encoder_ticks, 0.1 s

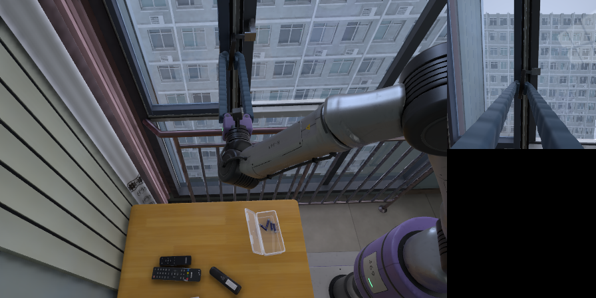R joints 16 30 114 -103 79 -28, 624 -580 1418, 1 -100 -3, -99 -1 -11, 15. Torso joints 268. Camera 652 166 2054, 1 -54 -84, -100 3 -3
2233,2390,3350,877,2942,1726,15,268

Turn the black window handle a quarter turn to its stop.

2239,2386,3357,881,2942,1630,0,268
